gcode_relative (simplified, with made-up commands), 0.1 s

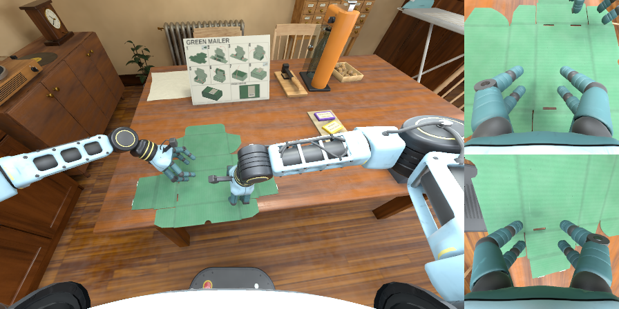R 389 -10 54, 26 17 -95, 96 10 27, 55, tips 19 -36 131, 19 35 131, -19 36 131, -19 -36 131. L 467 155 50, 8 -67 -74, -99 -12 0, 54, tips 19 35 131, 19 -35 131, -19 -36 131, -19 35 131. Base. Head 0 52. Camera 129 0 557, 62 0 -79, 0 -100 0

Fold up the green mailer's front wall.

T1 G91 G1 X-19.8 Y7.0 Z-0.1 A-1.5 B-2.2 C-0.3 S55.2
T2 G91 G1 X0.7 Y-0.5 Z-4.5 A0.0 B0.0 C0.0 S54.8
